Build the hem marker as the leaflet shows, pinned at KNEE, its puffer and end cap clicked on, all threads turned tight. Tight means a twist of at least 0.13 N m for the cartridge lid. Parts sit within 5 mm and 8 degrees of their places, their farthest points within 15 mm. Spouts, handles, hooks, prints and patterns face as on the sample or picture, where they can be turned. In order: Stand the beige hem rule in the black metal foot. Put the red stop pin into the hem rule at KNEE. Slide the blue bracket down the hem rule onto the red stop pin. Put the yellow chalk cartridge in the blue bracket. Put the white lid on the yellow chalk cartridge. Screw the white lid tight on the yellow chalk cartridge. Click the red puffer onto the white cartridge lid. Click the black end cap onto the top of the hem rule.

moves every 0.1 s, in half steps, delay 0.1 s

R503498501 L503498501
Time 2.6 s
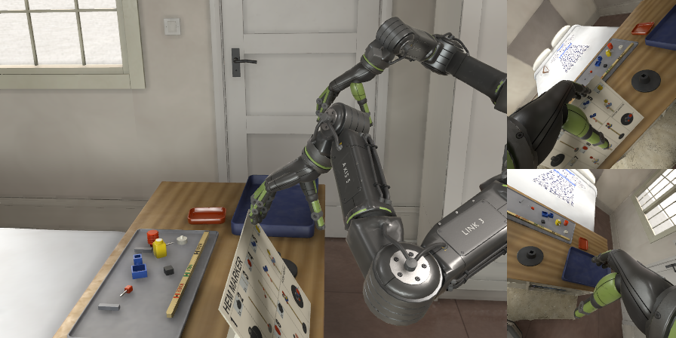C521 R551596583501600500409501542096t515488623i521606624m504606625r487607622l472604602e620569631 L512620499500600499591500458096t515512623i521394624m504394625r487393622l472396602e545607422

hold
Li501500500r500511501l500502501
Li502500500m501500500r500542494l502524507
Li502500500m502500500r502563467l506554496
Lr503549448l507560468
Lr502521458l504536455
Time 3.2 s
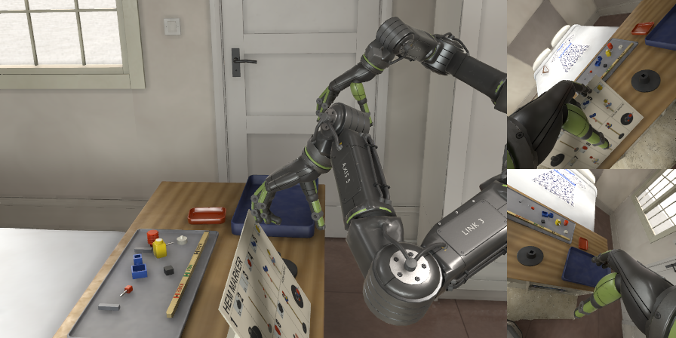C521 R551596583501600500409501542096t515488623i521606624m504606625r487607622l472604602e620569631 L512620499500600499591500458096t515512623i523395624m505394625r489452601l476440605e545607422

Ll501510466
Ll500499487
Lr500500498l501500497
L502486499r500500498l501500498
L502466499r500500498
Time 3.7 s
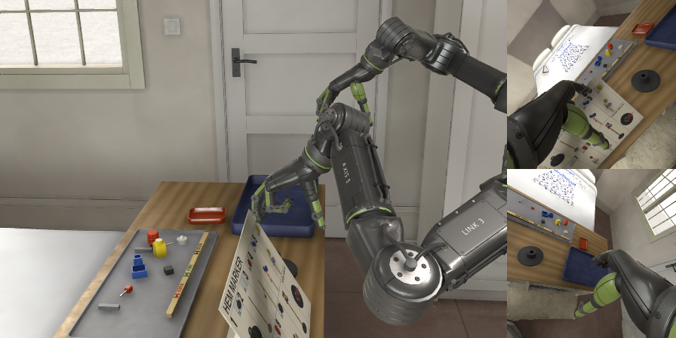C521 R551596583501600500409501542096t515488623i521606624m504606625r487607622l472604602e620569631 L512620499500600499591500458096t515512623i523394624m506394625r490461569l479462563e545607422

L503454501r500500498
L503450501l500500499e485476514
L502462499r500499499l500499499e491476505
L502482499r500499499e497486502
hold
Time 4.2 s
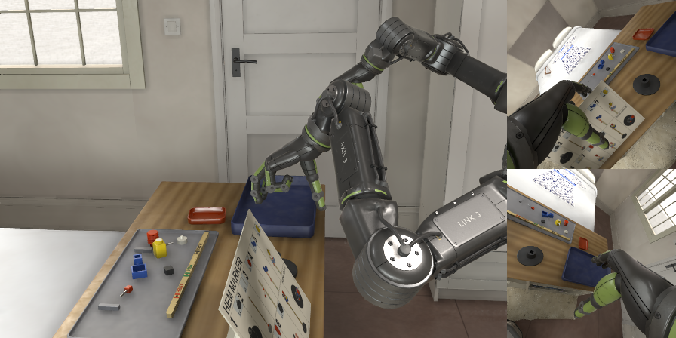C521 R551596583501600500409501542096t515488623i521606624m504606625r487607622l472604602e620569631 L512610499500600499591500458096t515512623i523394624m506394625r490460567l479461560e542602424

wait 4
L503496501
hold
hold
hold
B501497502
B504491508
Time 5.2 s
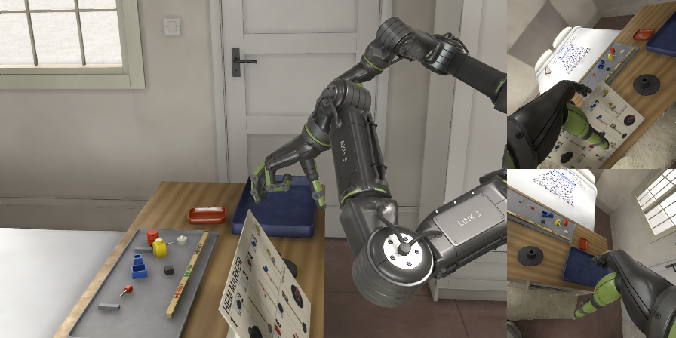C521 R551596583501600500409501542096t515488623i521606624m504606625r487607622l472604602e620569631 L512610499500600499591500458096t515512623i523394624m506394625r490460567l479461560e542602424

B508482517
B512472525
B516463532
B519456539
B522450544
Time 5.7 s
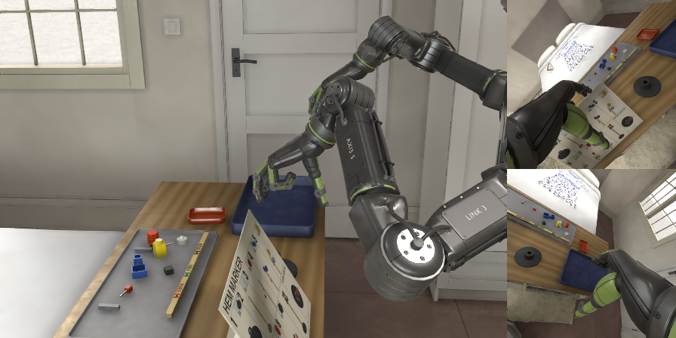C521 R547596589501600500407501536096t515488623i521606624m504606625r487607622l472604602e612569642 L513610502500600499593500464096t515512623i523394624m506394625r490460567l479461560e548602430

B525445549
B528441553
B529439555
B529438556
L501498502 B528438556
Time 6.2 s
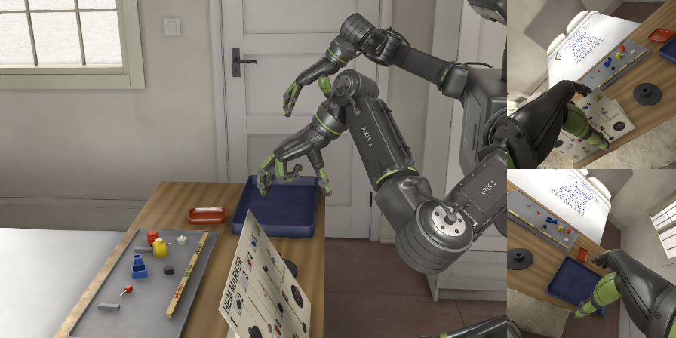C521 R532596603501600500402501517096t515488623i521606624m504606625r487607622l472604602e586569667 L515610511500600499598500482096t515512623i523394624m506394625r490460567l479461560e563602447

B528439554
B527442552
B525448549
B524453546
B520459536
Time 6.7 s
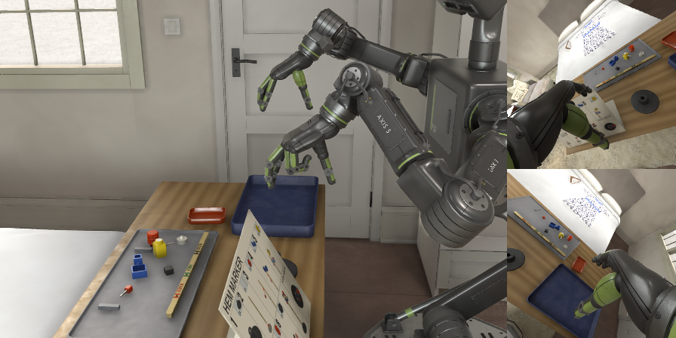C521 R517594612499600501400499497096t515488623i521606624m504606625r487607622l472604602e555569688 L519609519499600500600501502096t515512623i523394624m506394625r490460567l479461560e575602468

B515465529
B511474520
R498502485 B507484512
B503493505
hold
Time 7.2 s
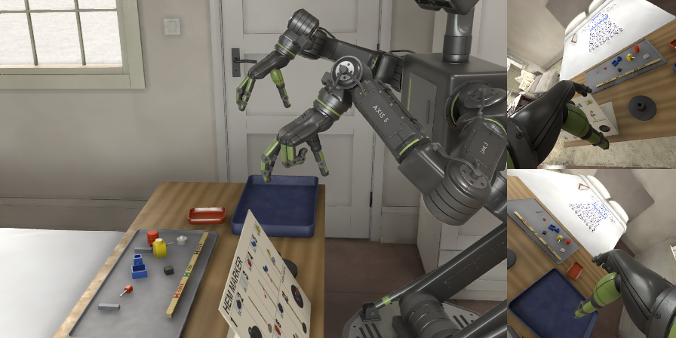C521 R505595620500600500401500487096t515488623i521606624m504606625r487607622l472604602e536570695 L517609527500600499599500512096t515512623i523394624m506394625r490460567l479461560e579603480

hold
hold
hold
hold
hold
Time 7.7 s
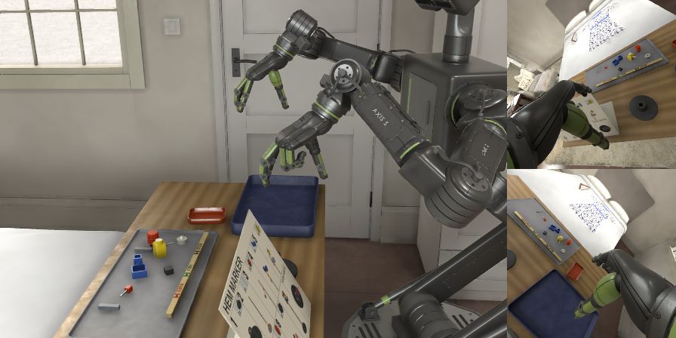C521 R504595618501600500401501487096t515488623i521606624m504606625r487607622l472604602e535570695 L516610526500600499599500513096t515512623i523394624m506394625r490460567l479461560e579603480

hold
hold
R497504502 L491510508t500490501i500514501m500511500
L483518515500502500500t500488501i500515501m500512500
L471528526500504500500t500486501i501512500m500512500
L462538534500506500500t500488500i501511500m500512500
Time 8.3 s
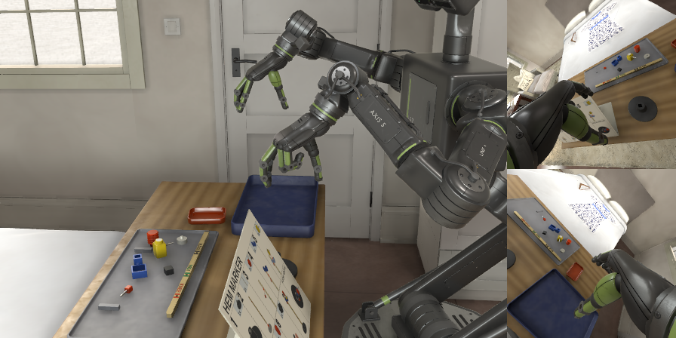C521 R504596619501600500401501487096t515488623i521606624m504606625r487607622l472604602e535570695 L515611528500600499599500512084t515504624i523407626m506403625r490460567l479461560e577604481

L451550543500508500500t500488500i500512500m500512500
L444556547501508502500t500488500i500512500m500512500
L439560546501508502500t500489500i500512500m500512500
L433562540501510502500t500490500i500512500m500512500
L428560527500510500500t500491500i500506500m500512500
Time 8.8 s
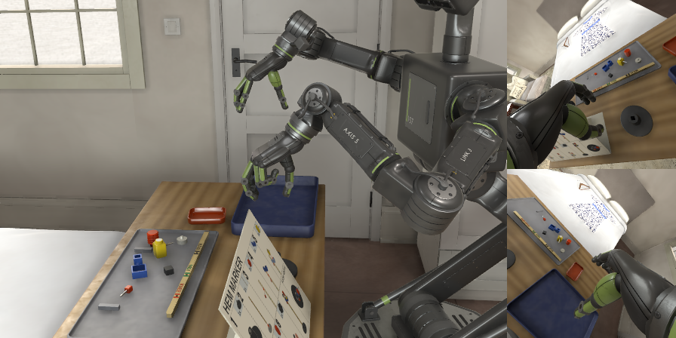C521 R504596619501600500401501487096t515488623i521606624m504606625r487607622l472604602e535570695 L502624539500600499600500505047t515485625i524425626m506422625r490460567l479461560e569611489

L424560517500508500500t500490500i500505500m500505500
L421560512501508502500t500497500i500503500m500505500
L419562509501510502500t500496500
L418562511501510502500t500496499i500503499m500503499r500500499l500500499
L419562516501508502500t501488497i499506498m500506498r500500497l500500498
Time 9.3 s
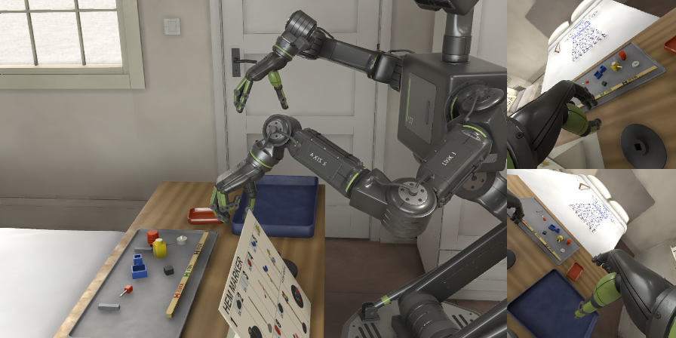C521 R504596619501600500401501487096t515488623i521606624m504606625r487607622l472604602e535570695 L483641543501600499600499496026t515475625i524434626m506434626r490460567l479461560e562617499

L422562521501508502500t500499500i500499500m501500500r500499500l501500500e477506532
L424562525501508502500i500498501r500500501l500500501e477504535
L431562525501508502500m500497501l500500501
L441558521501506502500
L453550514499504503500
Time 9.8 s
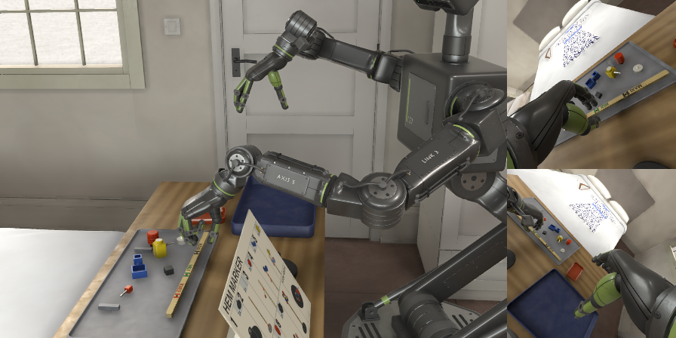C521 R504596619501600500401501487096t515488623i521606624m504606625r487607622l472604602e535570695 L465658549501600500599499488022t515471624i524435625m507435625r490460566l479461560e553619513

L464542510
L478532506
L488522503
hold
hold
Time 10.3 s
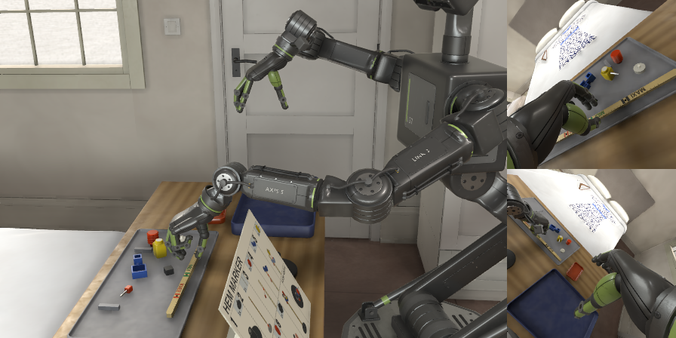C521 R504596619501600500401501487096t515488623i521606624m504606625r487607622l472604602e535570695 L459667552500600499599500486022t515472624i524435626m506434625r490460566l479461560e550620521

hold
hold
L491504501
L488506500
L487508501
L488508500
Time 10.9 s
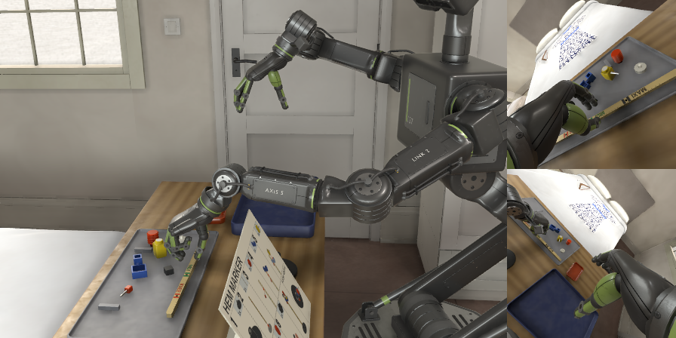C521 R504596619501600500401501487096t515488623i521606624m504606625r487607622l472604602e535570695 L458668552500600499599500486022t515472624i524435626m506434625r490460566l479461560e550620521

hold
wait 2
L495506503500502500500
L496510505
L496514505
L496514505500502500500
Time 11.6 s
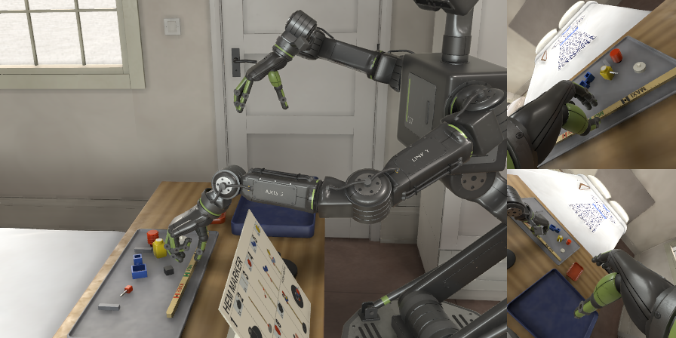C521 R504596619501600500401501487096t515488623i521606624m504606625r487607622l472604602e535570695 L458669552500600499599500485022t515472624i524435626m506434625r490460566l479461560e550621521

L493514504
L492514502
L491516501
L493516500
L493516500
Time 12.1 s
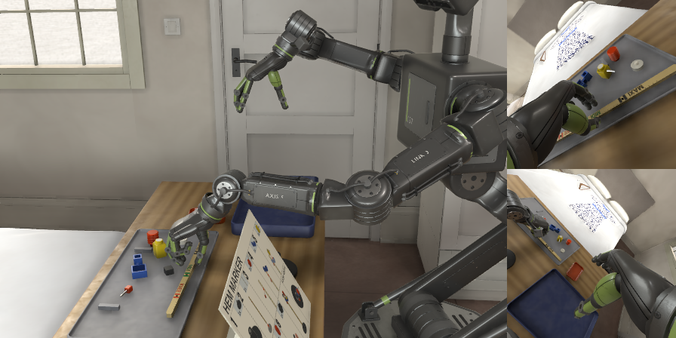C521 R504596619501600500401501487096t515488623i521606624m504606625r487607622l472604602e535570695 L458672553500600499599500484022t515472624i524435626m506434625r490460566l479461560e550622522

L493516500
L493514500
L491514501
L491516501
L491516501
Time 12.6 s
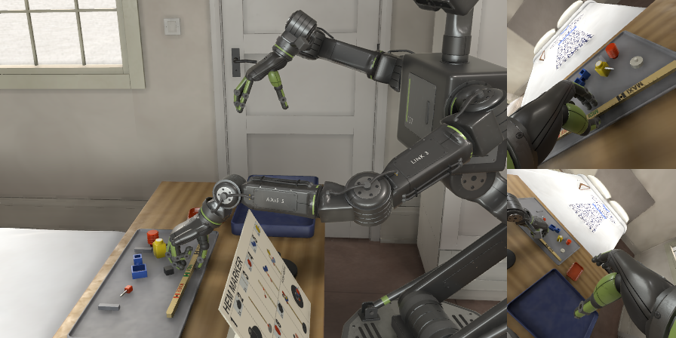C521 R504596619501600500401501487096t515488623i521606624m504606625r487607622l472604602e535570695 L458674553500600500599500484022t515472624i524435626m506434625r490460566l479461560e550623523

L493514500
L491514501
L491516501
R497504502 L493504500
R494504501
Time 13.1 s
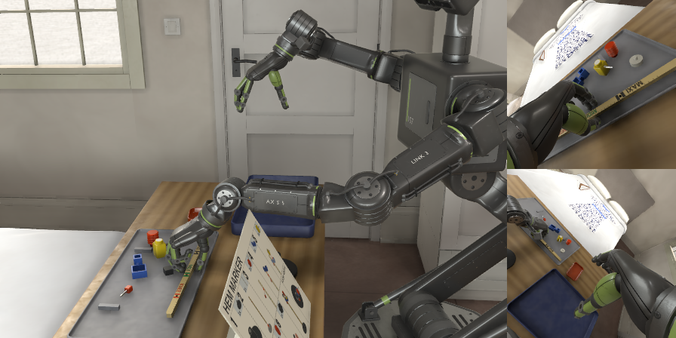C521 R504595619500600500401500487096t515488623i521606624m504606625r487607622l472604602e535570695 L458676553500600500599500484023t515472624i524435626m506434625r490460566l479461560e550623524

hold
hold
hold
hold
L492500502
L490496503t500494500i500505500m500505500
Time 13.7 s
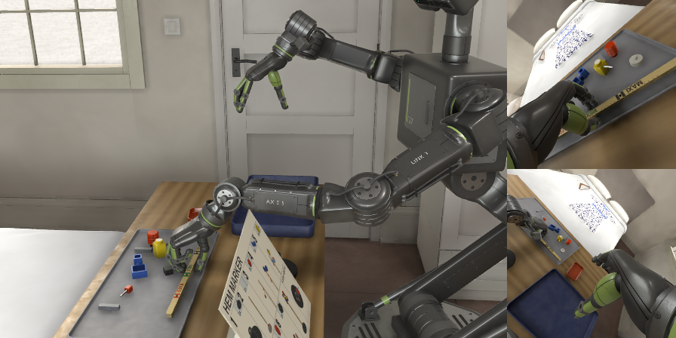C521 R504596619501600500401501487096t515488623i521606624m504606625r487607622l472604602e535570695 L458676553500600499599500484023t515472624i524435626m506434625r490460566l479461560e550623523

L491498501
L494504501t500495500i500506500m500505500
Lt500495500i500506500m500505500
L493508500i500506500m500505500
Lt500499500i500502500m500501500
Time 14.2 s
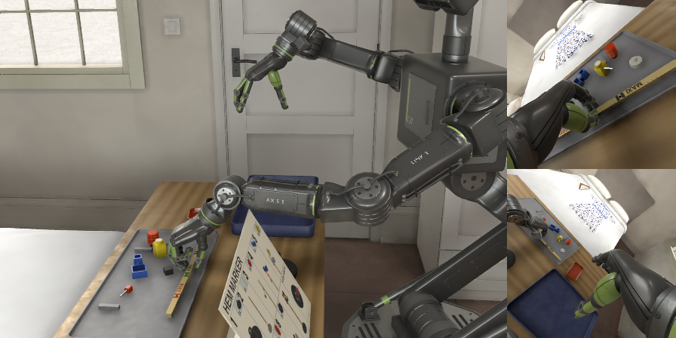C521 R504596619501600500401501487096t515488623i521606624m504606625r487607622l472604602e535570695 L458675553500600500599500484011t515466625i524441626m506440626r490460566l479461560e550623523

Lt500494498i499503499m500501499r500500499l500500499
Lt501489496i499504498m500503498r500500497l500500497
Lt501487495i499506497m500505497l501500497
Lr500500497
Ri499500500m500493500r500499500 Lt501489497r500500497l501499498
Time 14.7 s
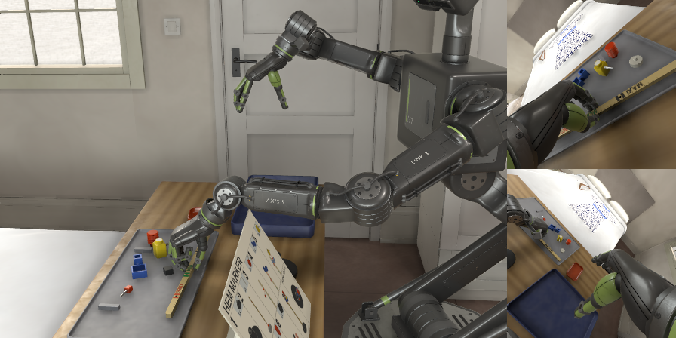C521 R504596619501600500401501487096t515488623i521606624m504606625r487607622l472604602e535570695 L458675553500600500599500484009t515465624i524442626m506442625r490460564l479461557e550623523

Ri497500500m500467494r500480501l501492504 Lr500500497l501499498
Ri495500500m501445473r501448487l503463506 Lr500500497l500500498
Rm502451457r502439457l507439486 Lr500500497l500500498
Ri497500500m502475462r502461448l506449460
Rm501493480r502488463l504476457 Lt502488496r500499498l500499498
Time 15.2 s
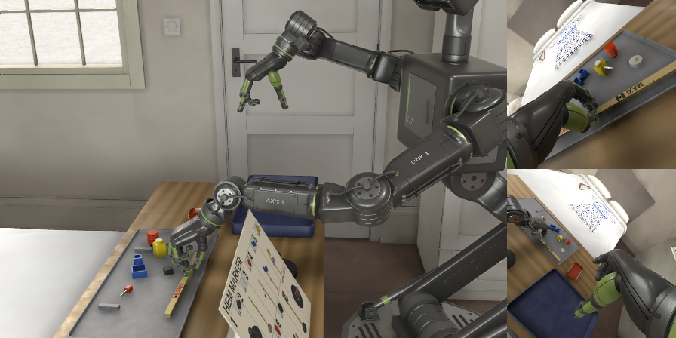C521 R504596619501600500401501487074t515488623i517604624m505551598r489552605l475562606e535570695 L459675553500600499599500484009t515465624i524442625m507442625r490460560l479460554e550623523

Rm500498493r501499489l500497473
Rm500499495r500500498
R496504500r500500498l500500496 L494504501t501489496r500499499l500499499
R491510493r500500496 L494496501t501490497m499504499
R486520488497498499500r500500498 L493488500500502500500r499499499l500499499
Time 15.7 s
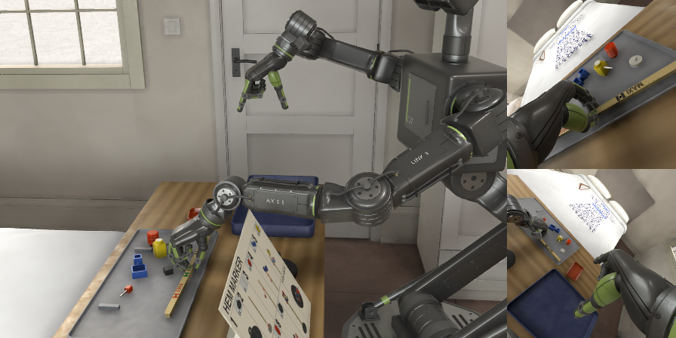C521 R504596619501600500401501487072t515488623i515605624m506543575r490540569l478539561e535570695 L459675553500600499599500484008t515465624i524442625m507441625r490459557l478459552e550623523

R477534477496496500500r500500499 L496478500499504503500t502491498r499499499
R466544467495494499500 L502472499494508506500i499505498
R457556456493494500500 L509466499491512512500r500498499
R451564450491494501500 L513466499489516516500i499505499
R450570448490492499500 L518470499486520520500t501491497m500503499
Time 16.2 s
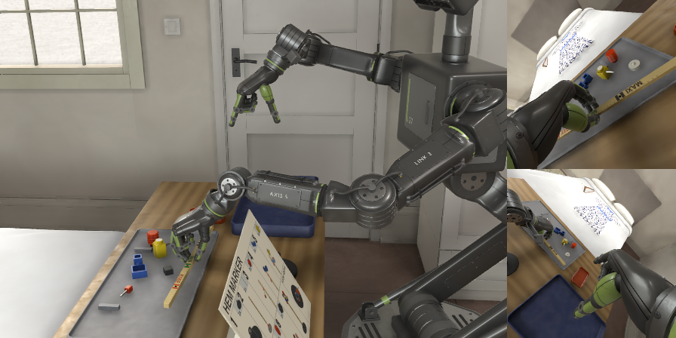C521 R497605612501600497401501484071t515488623i515605624m506543575r490540567l478539560e532576691 L460668553494600496598505478009t515465625i524442625m506442625r490458556l478458551e552623518

R449570446490492499500 L520472498485524521500
R449572446490492499500 L522474498483524522500
R449570446491492501500 L520472498484524524500
R448572447491492501500 L520474498484524524500
R447570446490492499500 L520474498484524524500
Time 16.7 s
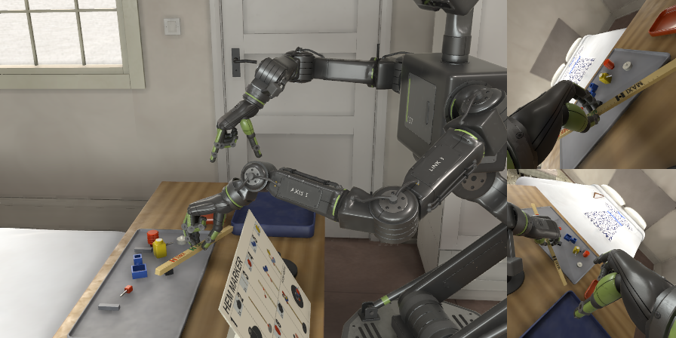C521 R484623597503599489403500477071t515488623i515605624m506543575r490540567l478539560e527587681 L465658551472595486588520457009t515465624i524442626m506441626r490457556l478458551e560624506

R447572446490492499500 L521474499484524524500
R448572445491492501500 L522474498484524524500
R448572445491492501500 L523472500484524524500
R448570447490494499500 L523470503485524525500
R452562454492494498500 L525470506485522525500
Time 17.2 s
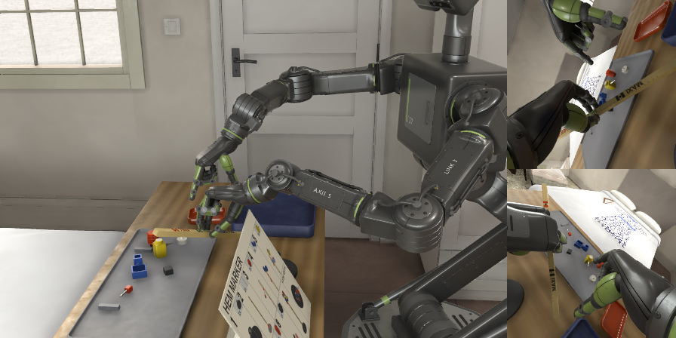C521 R471641582504598481405498469071t515488623i515605624m506543575r490540567l478539560e525598666 L471649550447583481570530435009t515465624i524442626m506441626r490457556l478458551e569623496

R459552462493494500500 L527470510486522527500
R468538470 L528468511486522527500
R477526481 L527468510486522527500
R485514490498500501500 L527468510486522527500
L527468510486522527500
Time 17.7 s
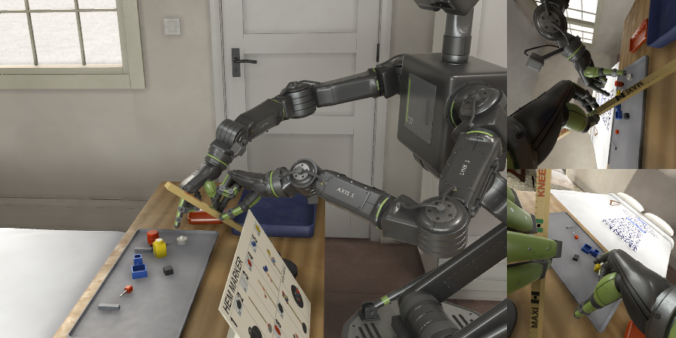C521 R463652572506597476406497466071t515488623i515605624m506543575r490540567l478539560e525604653 L478639552424564484546535419009t515465624i524442626m506441626r490457556l478458551e577622488

L528468509486522527500
L530470508488522526500
L534470503485522525500
L538470498485522525500
L543470493485522525500
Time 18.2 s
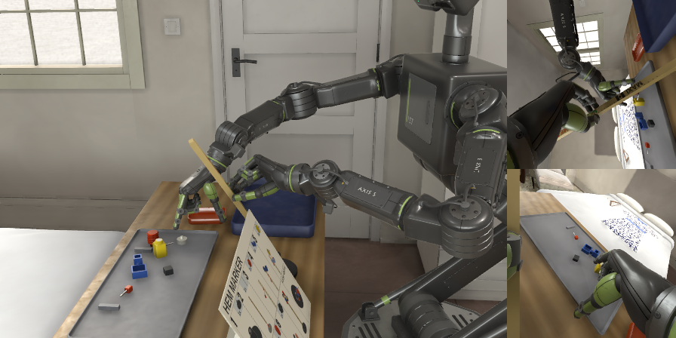C521 R462653572505597476406497466071t515488623i515605624m506543575r490540567l478539560e525605653 L487629554409541495520532407009t515465624i524442626m506441626r490457556l478458551e586618482

L544470492485522525500
L543470490482522525500
L543470490482522525500
L543468490485524525500
L540470493485522525500
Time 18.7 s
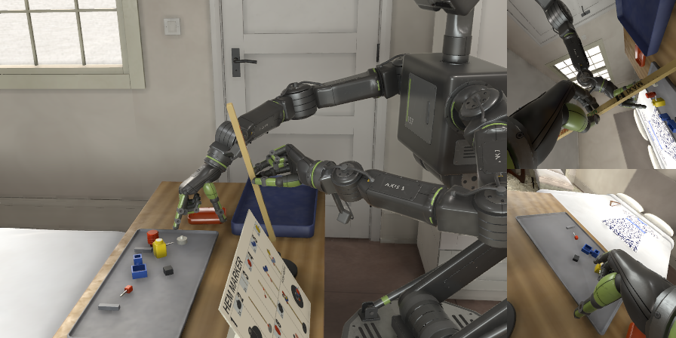C521 R462653572505597476406497466071t515488623i515605624m506543575r490540567l478539560e525605653 L500619553402518510493518402009t515465624i524442626m506441626r490457556l478458551e597608474

L535476493486520523500
L528484493488518519500
L519496493492514514500
L510508497494508510500
L502514499
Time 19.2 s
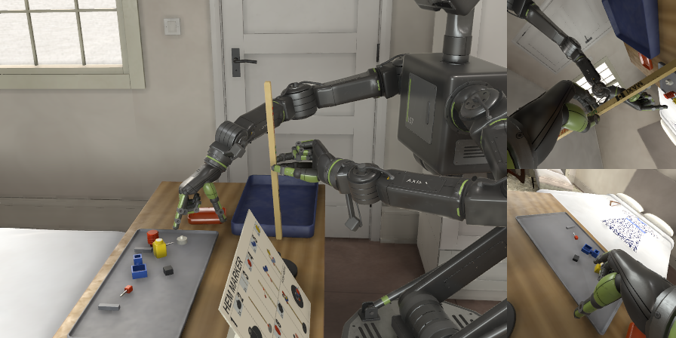C521 R462653572505597476406497466071t515488623i515605624m506543575r490540567l478539560e525605653 L510613551404501527473503404009t515465624i524442626m506441626r490457556l478458551e606602471

L496512500
L493508500500500500500
hold
hold
hold
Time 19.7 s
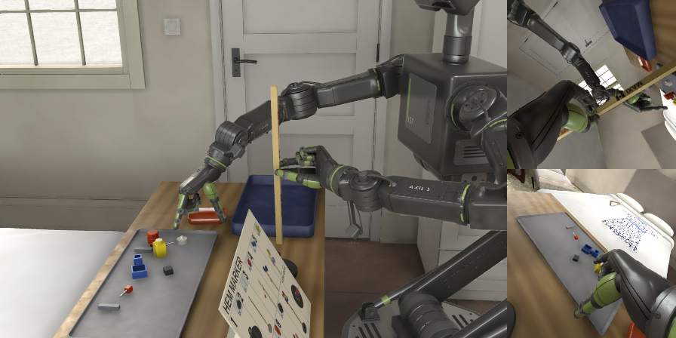C521 R462653572505597476406497466071t515488623i515605624m506543575r490540567l478539560e525605653 L511616551404499528472501404009t515465624i524442626m506441626r490457556l478458551e607604471

L490504499
L486508497500502500500
L481514492500504500500
L480516491500506500500
L480516491t501492498i498506498m500504498
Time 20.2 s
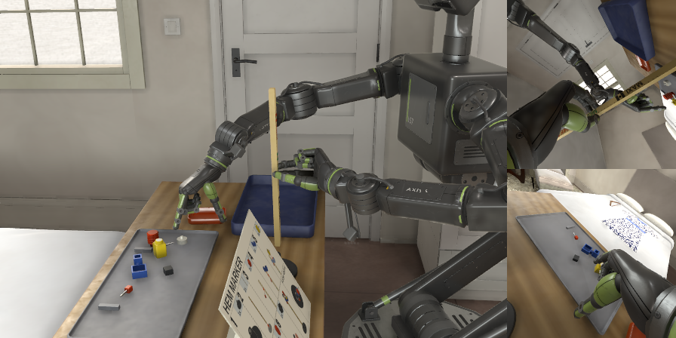C521 R462653572505597476406497466071t515488623i515605624m506543575r490540567l478539560e525605653 L510617550404499530470501404009t515465624i524442626m506441626r490457556l478458551e606604471

L484512493500502500500
hold
L494504501
hold
L496502500
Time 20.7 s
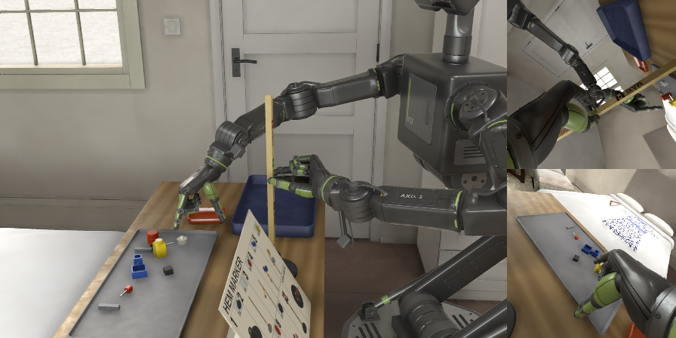C521 R462653572505597476406497466071t515488623i515605624m506543575r490540567l478539560e525605653 L508620548405499532468501405009t515466624i523442626m506442625r490457556l478458551e605606472

hold
L496502498
L496504498
L498506497500502500500
L498506497
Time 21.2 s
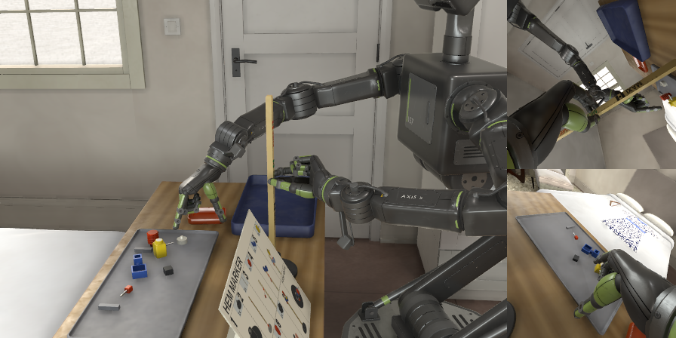C521 R462653572505597476406497466071t515488623i515605624m506543575r490540567l478539560e525605653 L508620548405499532468501405009t515466624i523442626m506442625r490457556l478458551e605606472

L496508498
L495510499
L494510501
L494510501
L494510501
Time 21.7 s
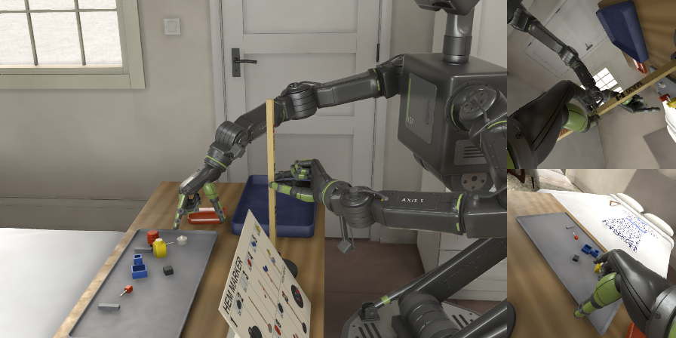C521 R462653572505597476406497466071t515488623i515605624m506543575r490540567l478539560e525605653 L508622548405499533467501405009t515466624i523442626m506442625r490457556l478458551e605606472

L496510500
L496512500
L496512500
R493504500 L495502503
L494498501
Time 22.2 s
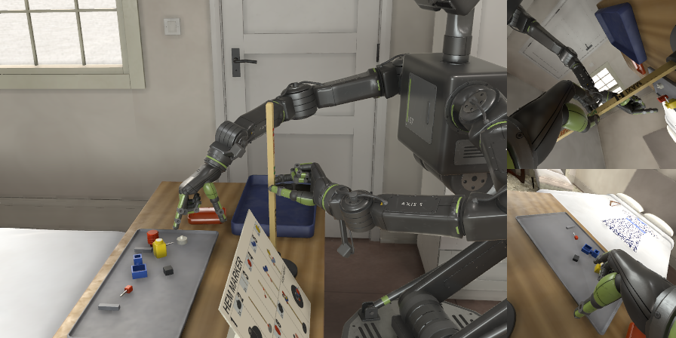C521 R462653572505597476406497466071t515488623i515605624m506543575r490540567l478539560e525605653 L508624548405499533467501405009t515466624i523442626m506442625r490457556l478458551e605607472

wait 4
L496500500
R493504500 Lt500482493i499510496m500508496r500501501l501501501
L497504502t502468485i497517492m499514492r500501502
L496506505t504460478i496521490m498518490r500500501
L497512507i496521490
